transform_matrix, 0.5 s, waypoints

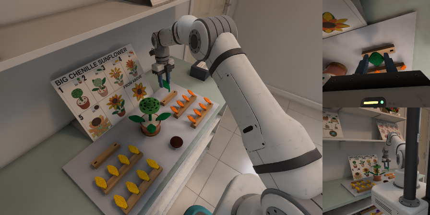R 646 -347 107, -16 2 -99, -15 -99 0, 39. Base. Camera 218 222 644, 43 -55 -71, -78 -63 2
matrix: 0.977 -0.147 -0.156 0.646 -0.145 -0.989 0.022 -0.347 -0.158 0.002 -0.987 0.107; gripper: 0.039
base: 0.000 0.000 0.000

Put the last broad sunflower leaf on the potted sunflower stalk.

matrix: 0.722 -0.688 -0.067 0.629 -0.686 -0.725 0.056 -0.201 -0.087 0.006 -0.996 0.127; gripper: 0.000
